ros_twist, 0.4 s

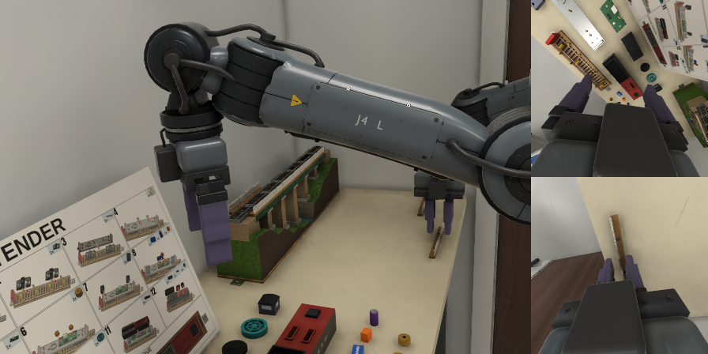R 220 -291 40, 0 0 -100, 99 -14 0, 24. L 489 262 265, 0 0 -100, 57 -82 0, 94. Base. Camera 237 782 516, 30 -90 -31, -95 -29 -9

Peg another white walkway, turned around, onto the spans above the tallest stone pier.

right_twist: {linear: {x: -0.001, y: -0.001, z: -0.036}, angular: {x: 0.00, y: 0.00, z: 0.00}}
right_gripper: {position: 0.024}
left_twist: {linear: {x: 0.000, y: 0.000, z: 0.000}, angular: {x: 0.00, y: 0.00, z: 0.00}}
left_gripper: {position: 0.094}
cmd_vel: {linear: {x: 0.000, y: 0.000}, angular: {z: 0.000}}
